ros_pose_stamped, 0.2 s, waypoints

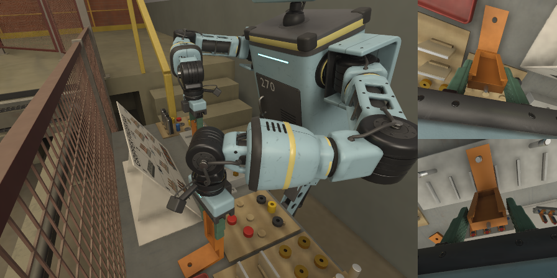R 429 -23 148, -1 1 -100, -1 100 1, 62. L 537 361 108, -1 0 -100, 13 -99 0, 50. Base. Camera 660 674 546, -32 -79 -52, -92 39 -4
right_pose: {position: {x: 0.4289, y: -0.0226, z: 0.1480}, orientation: {x: 0.003, y: -1.000, z: -0.003, w: 0.003}}
right_gripper: {position: 0.0619}
left_pose: {position: {x: 0.5370, y: 0.3609, z: 0.1075}, orientation: {x: -0.998, y: -0.064, z: 0.005, w: 0.001}}
left_gripper: {position: 0.0499}
base: {forward: 0.0000, left: 0.0000, turn_left: 0.000}

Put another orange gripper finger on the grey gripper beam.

right_pose: {position: {x: 0.4289, y: -0.0226, z: 0.1590}, orientation: {x: 0.003, y: -1.000, z: -0.003, w: 0.003}}
left_pose: {position: {x: 0.5370, y: 0.3609, z: 0.1210}, orientation: {x: -0.998, y: -0.064, z: 0.005, w: 0.001}}
left_gripper: {position: 0.0399}
base: {forward: -0.0002, left: 0.0001, turn_left: 0.000}
